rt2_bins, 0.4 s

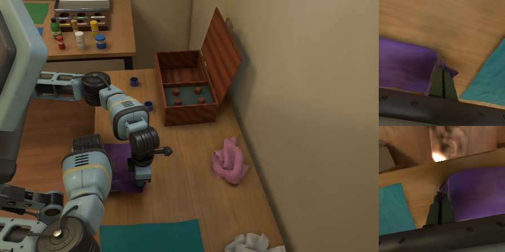R 411 -83 76, 8 0 -100, -2 100 0, 3. L 524 -87 76, -11 -4 -99, 0 -100 4, 2. Base. Camera 522 -625 959, 18 64 -74, 98 -20 7

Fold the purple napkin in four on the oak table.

0 128 153 149 122 127 125 247 129 153 148 122 128 126 245 128 128 128
